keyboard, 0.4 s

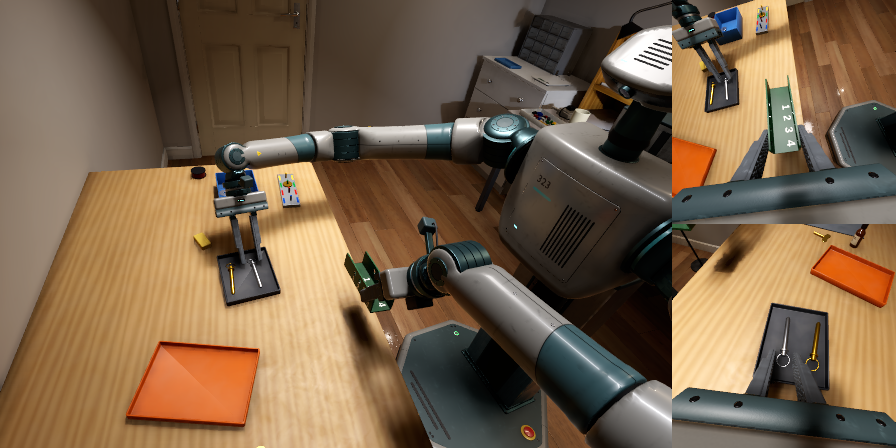R -156 698 669, 23 82 -53, -92 0 -40, 32. L 145 581 477, -26 84 47, 94 12 31, 50. Camera 1520, 6 64 76, 100 -10 0

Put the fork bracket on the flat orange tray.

R> a9 r49 w21 k1 L> a64 f6 s31 i2 q12 x10
